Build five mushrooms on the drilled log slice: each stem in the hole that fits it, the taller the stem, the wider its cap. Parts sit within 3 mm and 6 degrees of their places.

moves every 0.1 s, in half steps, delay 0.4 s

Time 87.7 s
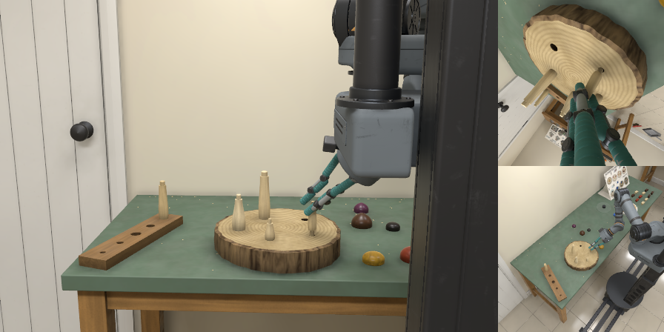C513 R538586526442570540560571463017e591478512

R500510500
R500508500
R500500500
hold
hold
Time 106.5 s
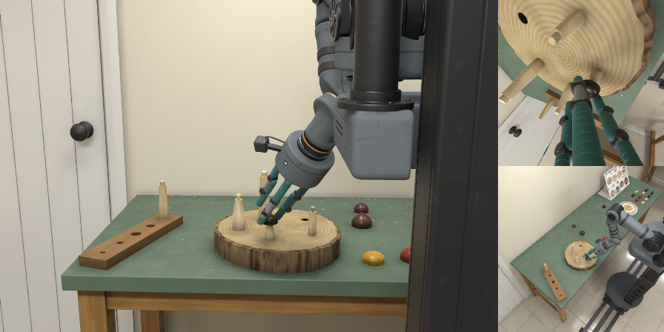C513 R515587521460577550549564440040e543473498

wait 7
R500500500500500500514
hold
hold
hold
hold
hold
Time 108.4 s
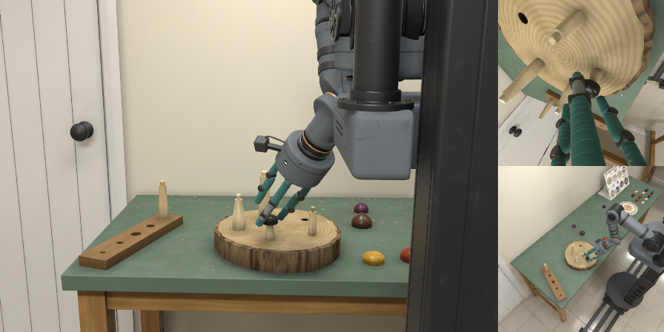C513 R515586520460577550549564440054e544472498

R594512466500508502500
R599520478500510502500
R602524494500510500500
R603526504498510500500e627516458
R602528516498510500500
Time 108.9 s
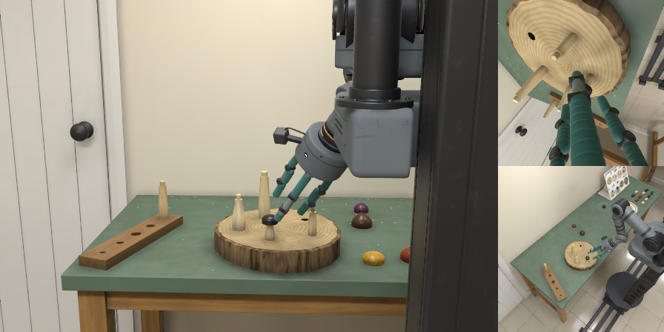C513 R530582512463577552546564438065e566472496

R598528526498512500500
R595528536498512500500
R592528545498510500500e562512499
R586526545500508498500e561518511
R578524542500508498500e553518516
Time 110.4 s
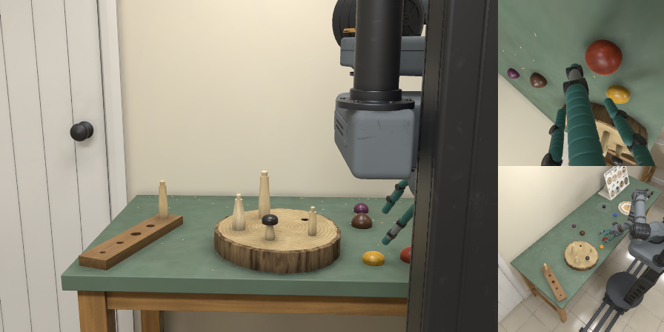C513 R585598525473577558532564430082e615483488

R531534489
R519534492
R508528497500500500500
R502518500500500500460
R500508500500500500460
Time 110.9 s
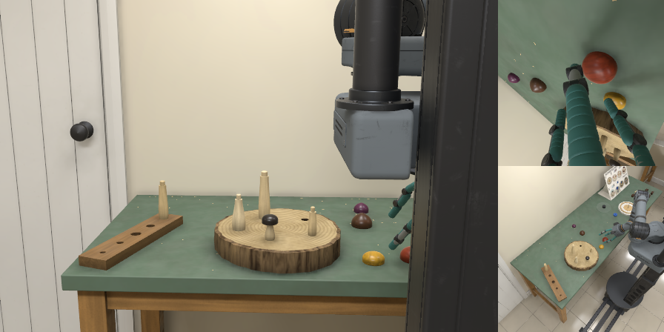C513 R590601523474577558532564430082e620486485

R500502500500500500460
R500500500500500500460
R500500500500500500460
R500500500500500500460
R500500500500500500460
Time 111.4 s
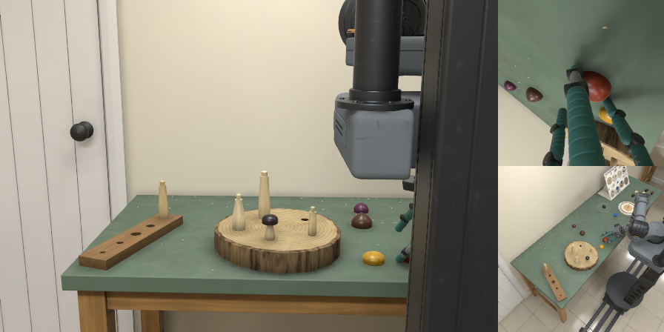C513 R592607522473576559532564431074e623493483

hold
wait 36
R494480502
R484458505
R461444515
R438440527500498500500
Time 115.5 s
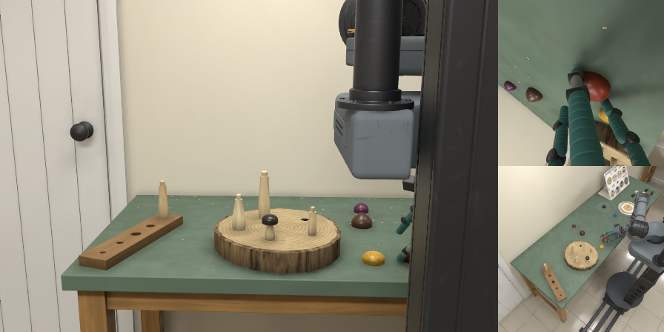C513 R592607522473576559532565431066e624493483

R423442534500496500500e412440547
R415444537
R411446537502496502500
R413450537
R413452539500496500500
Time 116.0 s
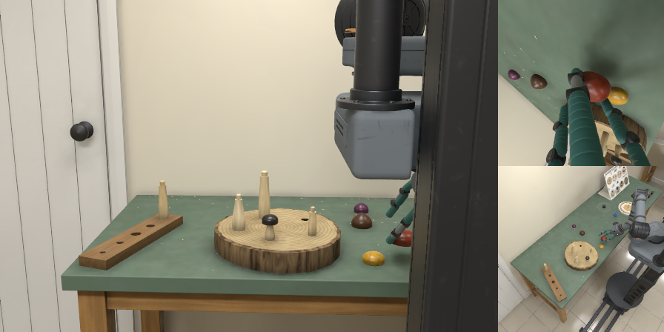C513 R585596525473577558533564430066e616482489

R409452539500496500500
R407454540502496500500
R409456539502496502500e392458499
R409458539502496502500
R409460539502496500500
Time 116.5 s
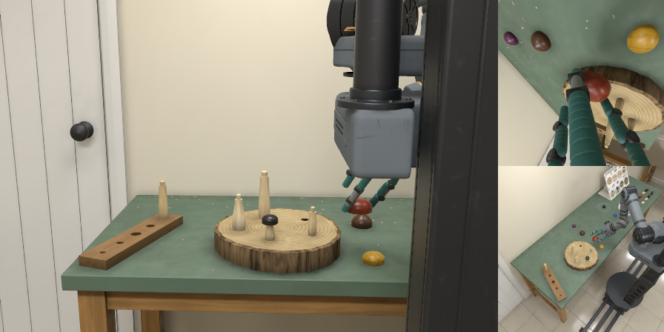C513 R562582536471577557535564431066e588467501

R407462540502496500500
R407464540500496500500
R415472537
R425478534
R440488527502498502500
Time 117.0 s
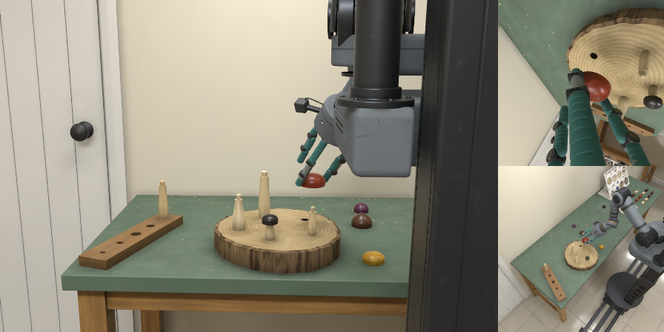C513 R537571547469577556537564433066e559455502

R457498520
R479502510
hold
hold
hold
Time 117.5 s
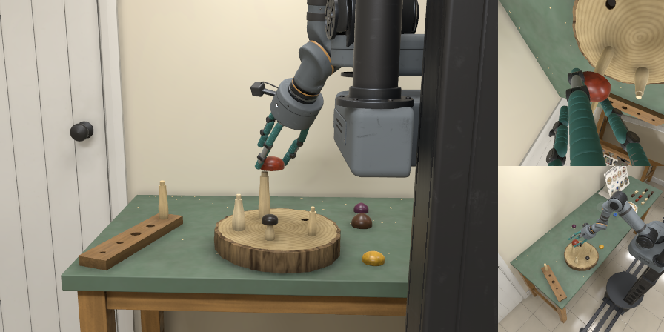C513 R516564556468577555538564433066e541450499

hold
hold
hold
R500500500
hold
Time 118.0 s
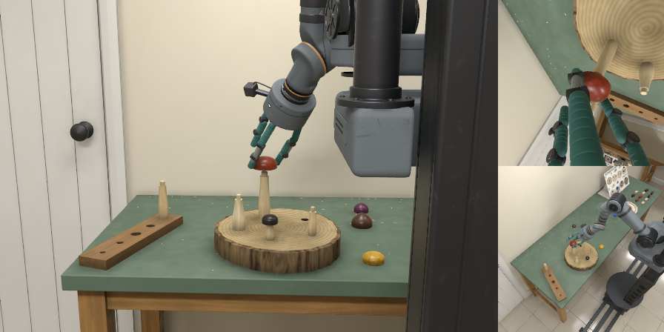C513 R513564557467577555538564434066e539451499

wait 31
R500502500
R500504500
R500506502
R500508502
R500510500
R500510500
R500508500
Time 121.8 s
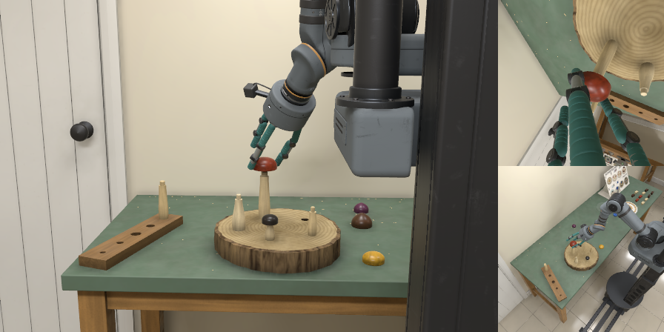C513 R513565557467577555538564434066e539451500

R500508500
R500510500
R500510500
R500510500
R500510500
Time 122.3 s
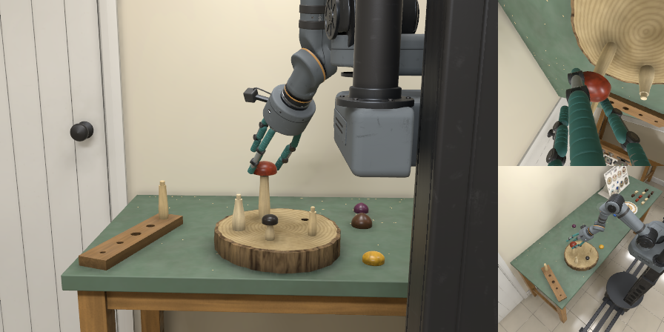C513 R513567558467577555538564434066e539454501

R500510498
R500500500
hold
hold
hold
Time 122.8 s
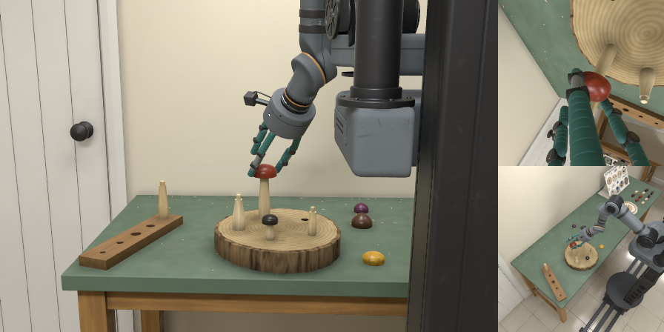C513 R513569558467576556538565434066e539456502

hold
hold
hold
hold
hold
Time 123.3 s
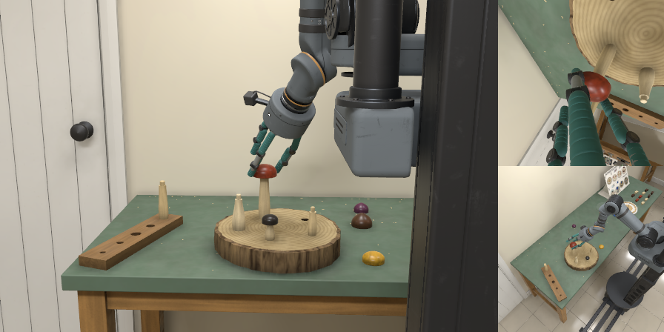C513 R513569558467577555538564434066e539455502

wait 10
R500502500500500500515
R500502498
hold
R500500500
hold
hold
R500494500
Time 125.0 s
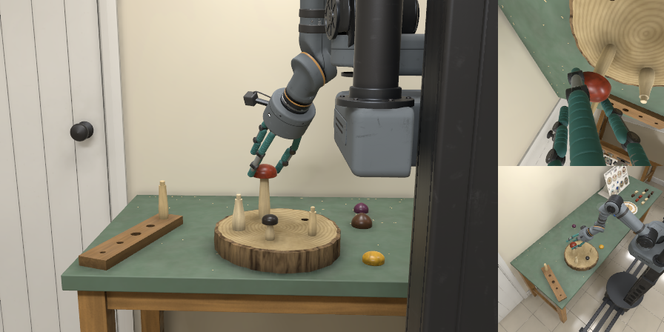C513 R513569558467577555538564434070e539455502

R500478500
R496464502500498500500
R481456508502496502500
R461462513502494502460
R436476521504492504460
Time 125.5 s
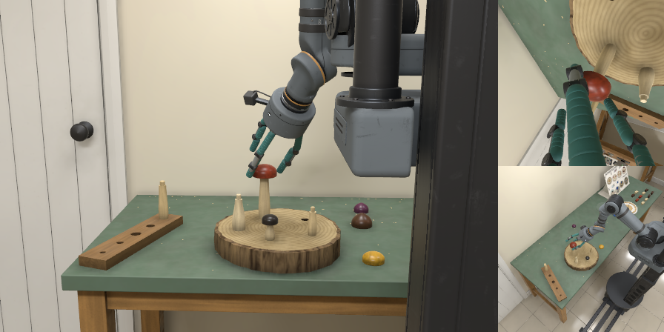C513 R513568558467577555538564434081e539455502

R418492529506492504460
R410506531508490505463
R408516532508488505500
R412524531508488505500
R414530531508488505500
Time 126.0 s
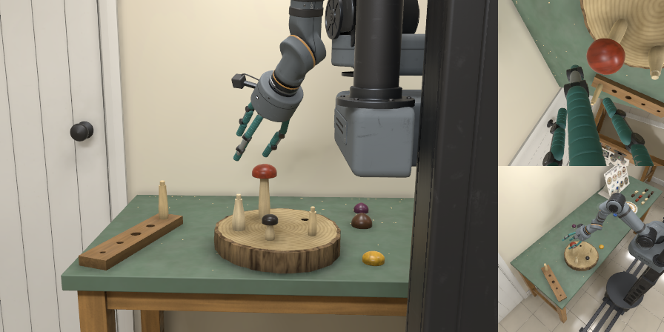C513 R503559561463575556540567437074e535449499

R416536529509488507500
R420540527507490507500
R434542523506492505500
R445540518506492504500
R461534515e482552503
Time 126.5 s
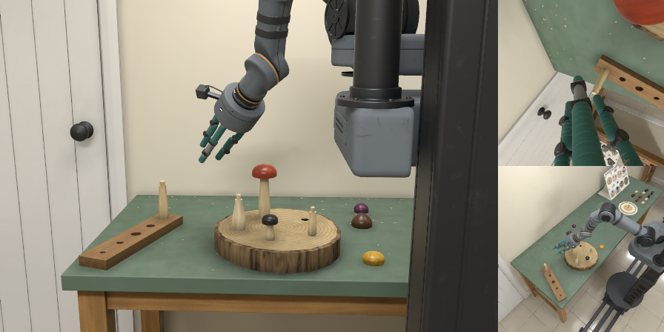C513 R479565570454569556544572446040e523460503

R473526510504496502500
R486514503502498502500
hold
hold
hold
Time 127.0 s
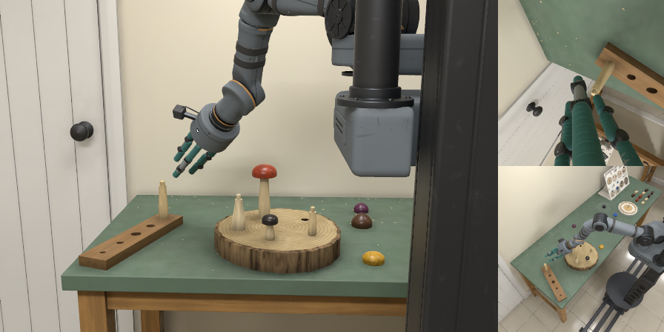C513 R464576576449565556545576452040e516476507

R486510495
R469520490
R457530491
R457532495
R464530503
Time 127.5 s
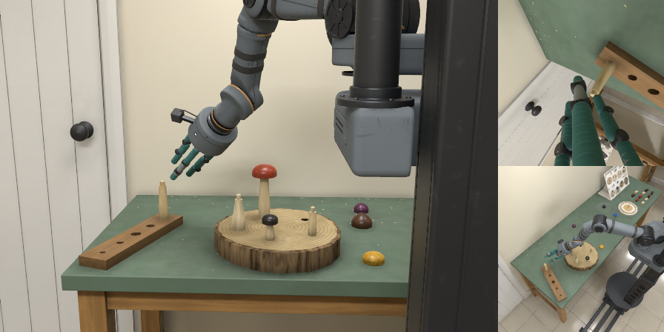C513 R463577576448565556544576453040e515478507

R473524510
R483516511
R491510509500500500460
R496506504
hold
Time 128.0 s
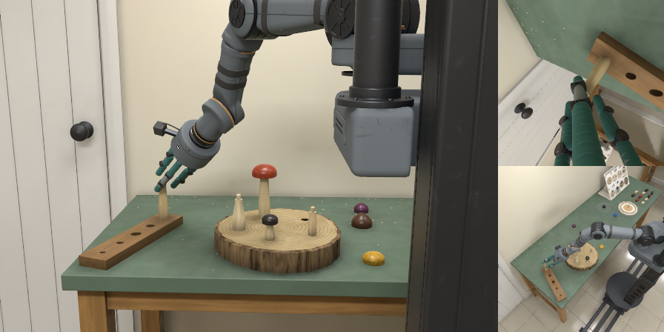C513 R452584575448565556544576453040e509487505

R500502500
hold
hold
hold
hold
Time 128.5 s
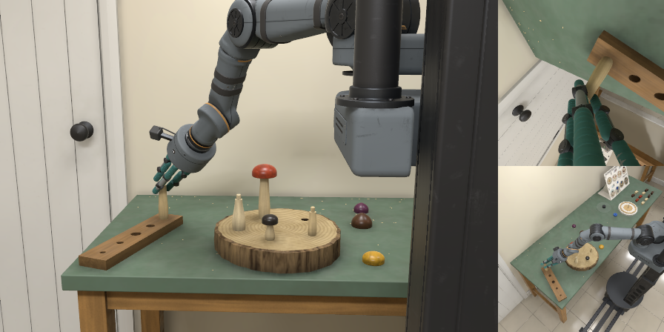C513 R450587577448565556544576453024e508491506

hold
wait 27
R500480500
R506462502
R527456508
R553466516
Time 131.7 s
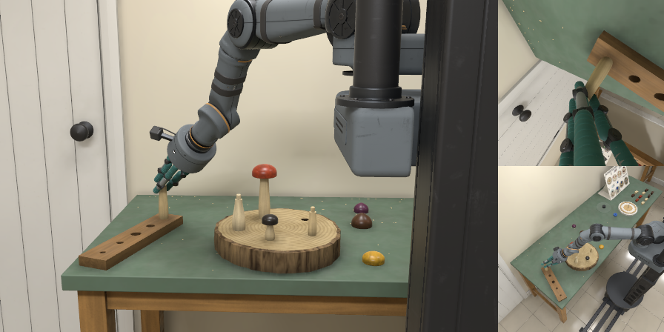C513 R450587577448565556544576453022e508491506

R578472518500502502500
R593474514
R601474508500502500500e561458515
R602474502500504500500e561460513
R602474494500504500500e563458509
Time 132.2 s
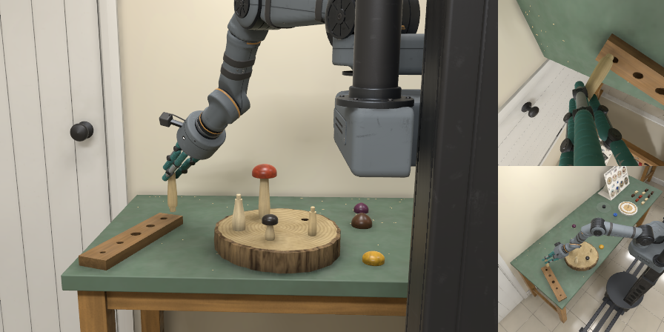C513 R458578578448565556544576453022e511483507

R602474492500504500500
R601478488
R601476484500502500500
R603478478498504500500
R602480474498504498500
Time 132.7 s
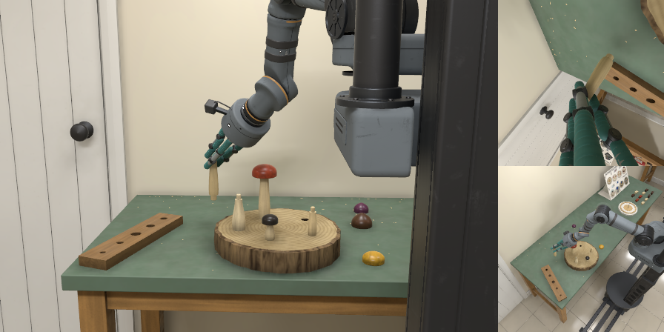C513 R485571578450564558542577452022e527471511

R600482470500504498500
R598484466
R597488460500502500500
R593494454498502502500e581486487
R584504449498502502500
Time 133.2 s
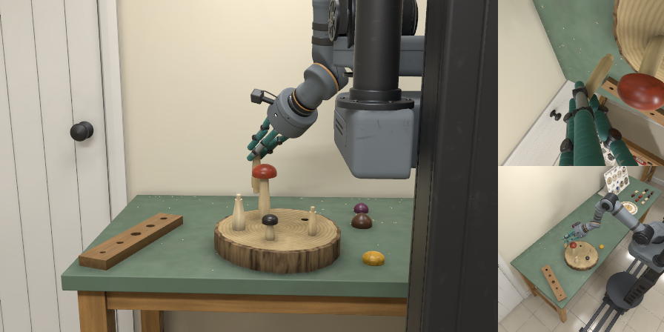C513 R512565572452565560541576450022e545461512

R568516444500502500500
R542536450
R515548463500502500500
R496550480
R489542493498502498500
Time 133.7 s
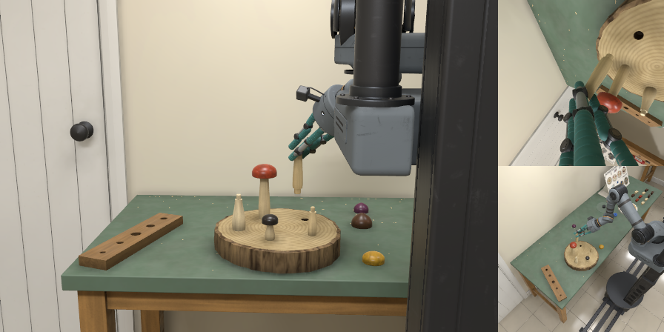C513 R536563560453564561540577449022e566457510

R490526497
hold
hold
hold
hold
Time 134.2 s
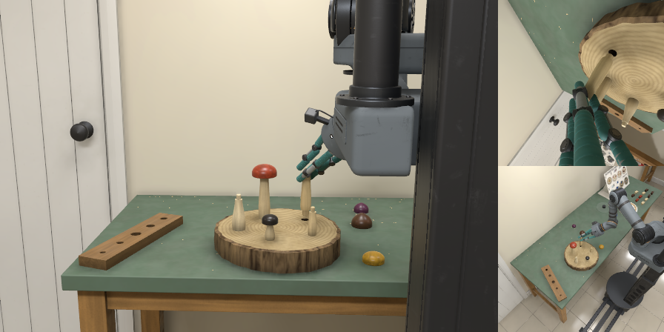C513 R538575553454564561539576449022e573467511

hold
hold
hold
hold
hold
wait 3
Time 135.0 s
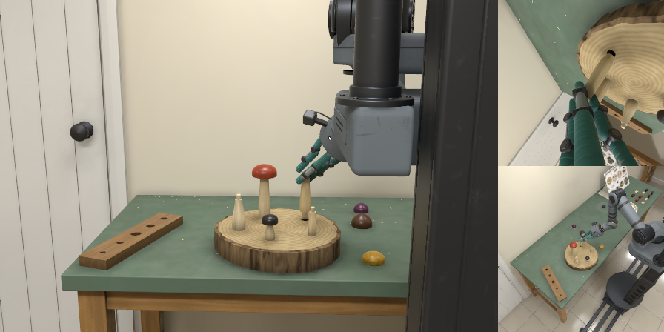C513 R538575553455565561539576448022e572468511

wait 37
R500502500
R500506500
R502510502
R502510502
R500510500
R500512500
R500512500
R500510500
R500510500
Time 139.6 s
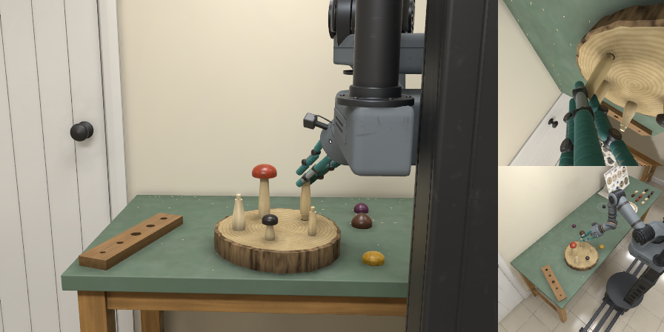C513 R538577553455565561539576448022e573470512

R500512500
R500512500
R500510500
R500500500
hold
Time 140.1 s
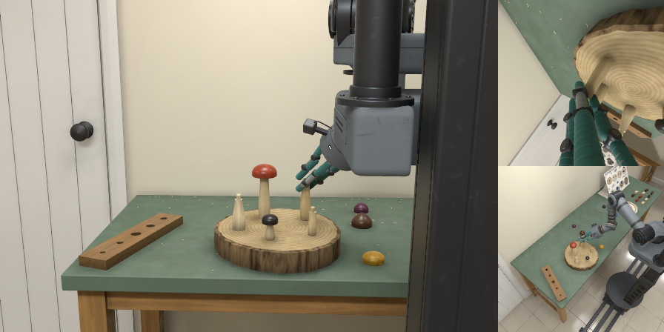C513 R538580553455565561539576448022e573473513

hold
hold
hold
hold
hold
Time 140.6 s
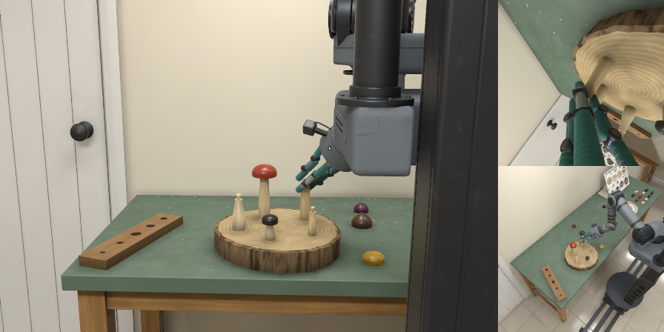C513 R538580553455565561539576448022e573474513

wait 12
R500500500500500500518
hold
hold
hold
hold
hold
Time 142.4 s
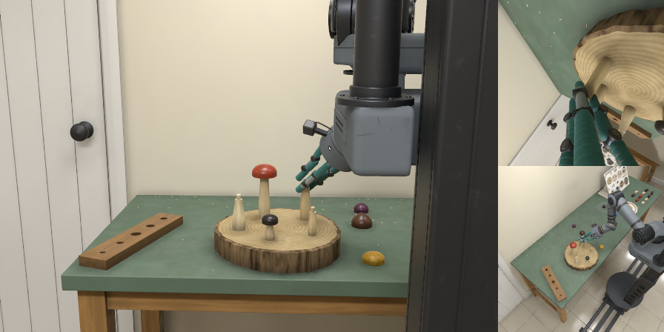C513 R538580553455565561539576448022e573474513

R500490500
R500472498
R506462498500502500500
R513464493500504500500
R531476491500508500500
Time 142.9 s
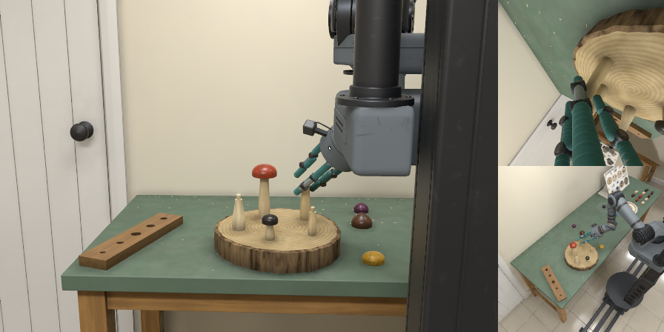C513 R538580553455565561539576448040e573474513

R555492489498516500500
R574508496496522500535
R583526509496528500500
R583540529496532498500
R570546548496534498500
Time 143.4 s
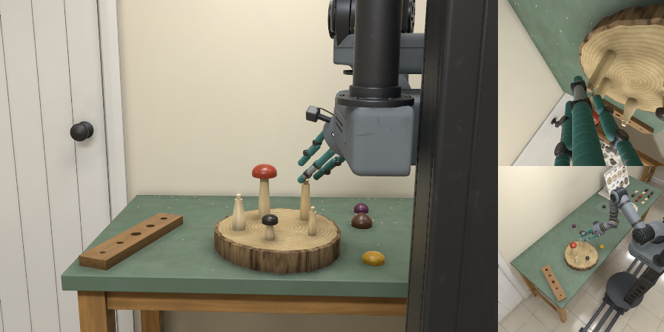C513 R541572552457565563538576447040e574466510

R555550562494534498500
R544552569494532496500
R534550568496530496500
R523546560498526498500
R518540547498520498500
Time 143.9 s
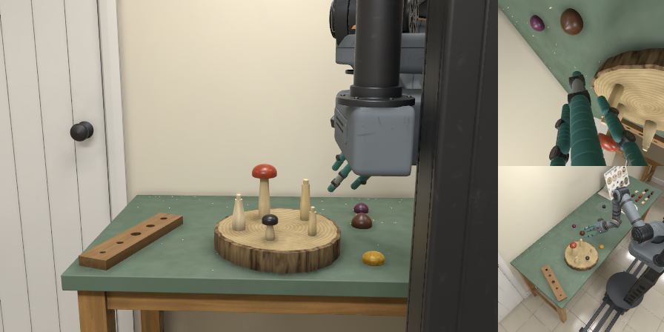C513 R561580556474567569522574437061e583471511

R517534531498514498500
R511524517500510498500
R505512508
hold
hold
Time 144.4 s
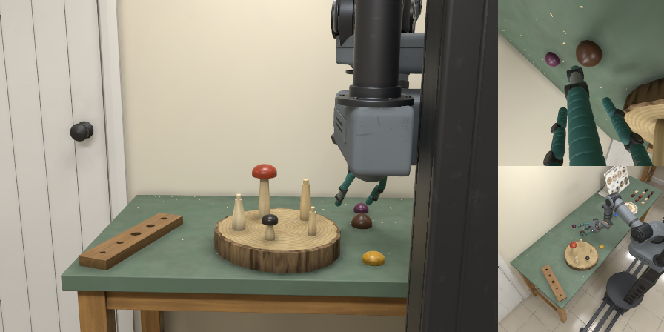C513 R570593572492570571507571430075e575482518

R512514505
R527530512
R527540512498500500500
R517542509
R506534504
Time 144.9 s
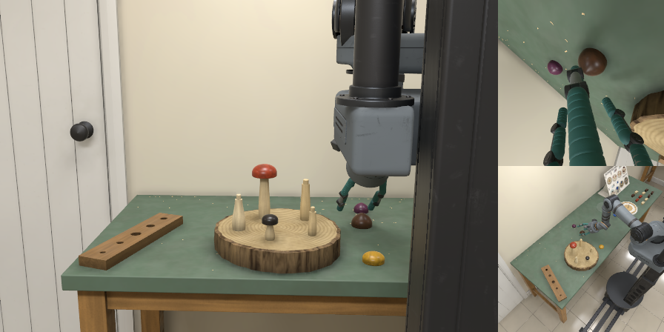C513 R572596575496570571504571430075e574485520

R502522500500500500460
R500512498500500500460e499512492
R500506500500500500460
R500500500500500498460
R500500502500500500460
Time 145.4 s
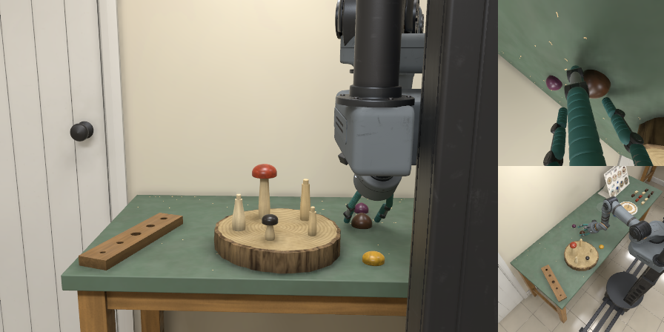C513 R577605577496571570504570429075e578494522

R500500500500500500460
R500500500500500500460
hold
hold
hold
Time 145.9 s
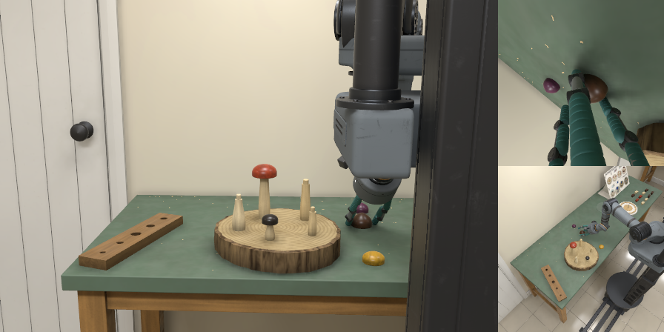C513 R577607577496571570504570429062e578496521

hold
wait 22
R498480498
R494456495
R477438484500498500500
R458430475
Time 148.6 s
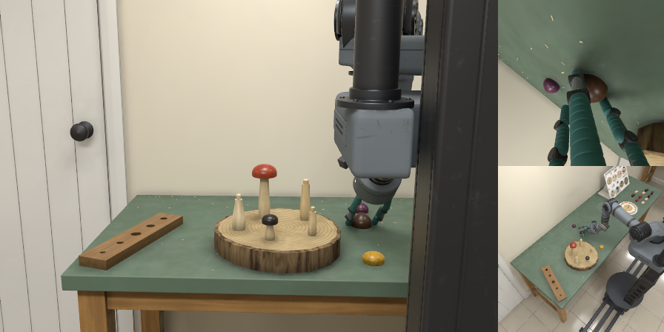C513 R577607577496571570504570429062e578496521

R443428468500498500500
R435428463500496500500
R435430461500496500500
R432432459500496500500
R428436458
